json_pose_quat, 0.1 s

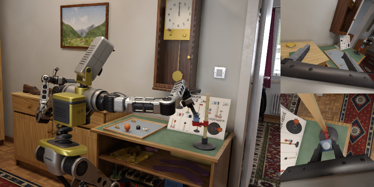R 473 -533 202, 25 -43 -87, -87 -50 0, 33. L 325 416 327, 83 -56 -7, -56 -83 4, 110. Base. Camera -973 -1100 570, 81 56 -16, 57 -82 4
{"right": {"position": [0.473, -0.533, 0.202], "rotation": [0.129, 0.836, -0.484, 0.222], "gripper": 0.033}, "left": {"position": [0.325, 0.416, 0.327], "rotation": [0.213, 0.703, -0.201, 0.648], "gripper": 0.110}, "base": [0.000, 0.000, 0.000]}

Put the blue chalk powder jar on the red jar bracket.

{"right": {"position": [0.473, -0.533, 0.193], "rotation": [0.128, 0.836, -0.484, 0.223], "gripper": 0.023}}
